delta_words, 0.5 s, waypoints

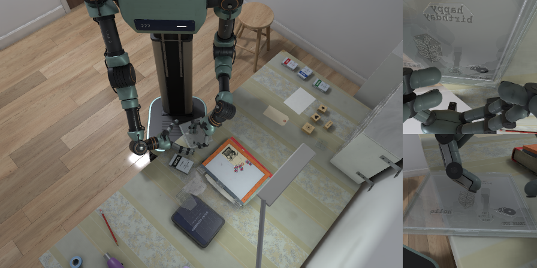R -40 1224 625, 88 28 39, 42 -7 -90, 126, tips 0 -94 132, 12 93 134, -12 93 134. L 3 1217 606, -55 82 -18, 39 5 -92, 50, tips 0 34 131, 12 -33 132, -12 -33 132. Camera 1242, 3 89 46, 100 -3 0

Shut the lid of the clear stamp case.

R left 31 up 34 near 14 tipaway 0t500499499i500500500m500501500 L right 34 up 64 away 17 tipaway 0 close 1t500500500i500500500m500500500
